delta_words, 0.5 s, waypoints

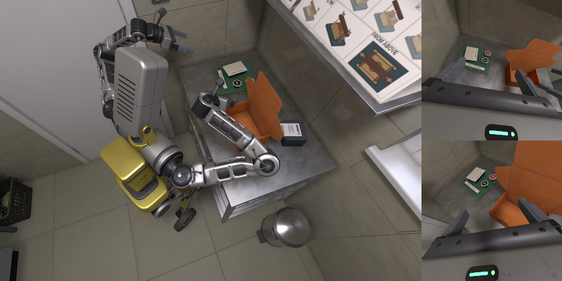R 54 654 564, 39 56 73, 90 -8 -43, 110. L -103 567 795, 85 47 25, 31 -5 -95, 110. Base. Camera 933, 0 88 47, 100 0 0

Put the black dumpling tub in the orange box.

R right 0 L right 1 B507500346
